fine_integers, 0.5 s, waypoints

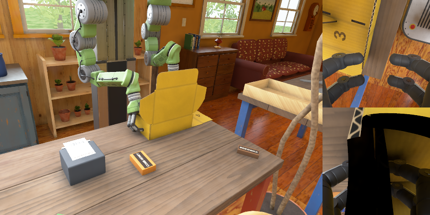R 456 -128 12, 53 -1 -85, 2 100 1, 4, tips 19 -12 130, 18 8 130, -18 8 129, -18 -12 130. L 333 157 93, 15 7 -99, -97 -19 -16, 34, tips 18 25 131, 18 -25 131, -18 -25 131, -18 25 131. Base. Camera 1185 -612 538, -71 57 -41, 60 80 7
45582,-12789,1247,348,25867,0,416,1948,-1182,13004,1842,834,12980,-1842,836,12948,-1842,-1231,12983,33312,15655,9284,-23133,18959,-1124,3435,1840,2509,13057,1842,-2526,13062,-1842,-2472,13053,-1842,2512,13087,0,0,0

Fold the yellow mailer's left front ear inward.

45513,-12964,-98,479,25325,-190,0,1868,601,11676,1842,-1719,10860,-1842,-1699,10749,-1842,1521,10873,28638,18977,3673,-20444,21346,893,4772,1839,3183,13118,1842,-3099,13061,-1842,-3193,13056,-1842,3078,13087,-15,10,3
